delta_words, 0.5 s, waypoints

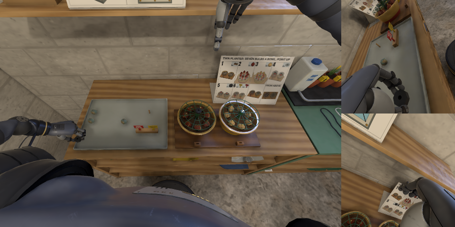R 140 223 415, 0 100 0, 23 0 97, 96, tips 15 -12 123, 21 106 124, 4 106 125, -13 107 122, -28 104 102. L -474 661 261, 0 100 0, -93 0 -38, 26, tips 15 -25 124, 24 -66 126, 6 -66 125, -10 -40 60, -21 -40 54. Base. Head 13 58. Camera 762, 0 85 53, 100 0 0

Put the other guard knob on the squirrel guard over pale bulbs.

R right 0 L right 33 up 69 near 36 tipaway 0 close 15t502485496i498509497m500505498r500499497l500499497 B500500500 E500500
